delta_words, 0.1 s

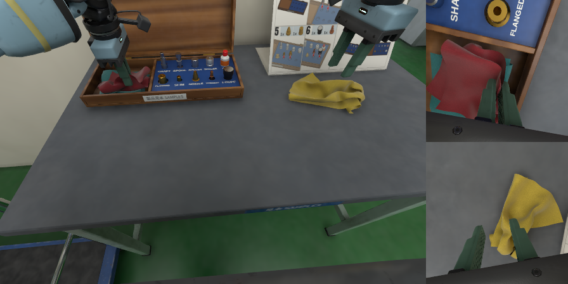R 291 220 382, 1 100 0, -24 1 97, 36. L -237 296 441, 0 100 5, 8 5 -100, 6. Base. Head -4 53. Camera 352, 0 80 60, 100 0 0

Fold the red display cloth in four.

R right 0 L right 0 close 6 B500500500
